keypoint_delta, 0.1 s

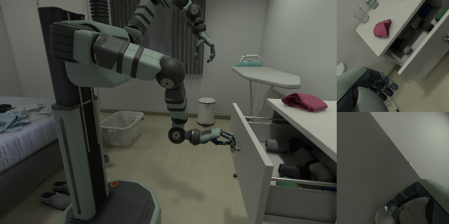R 229 353 644, 76 63 -13, 62 -77 -11, 0, tips 13 51 95, 13 59 106, 3 61 106, -10 53 102. L 158 41 900, -25 97 4, -95 -25 19, 44, tips 13 -11 104, 18 -68 105, 3 -68 105, -11 -68 102. Base. Camera 1066, 0 32 95, 100 0 0

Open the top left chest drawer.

R498505497495505499501498498t504512492i503474490m501484494r500499500 L500500499500500500500500500t500501500i500500500m500500499r500500500 B444500500
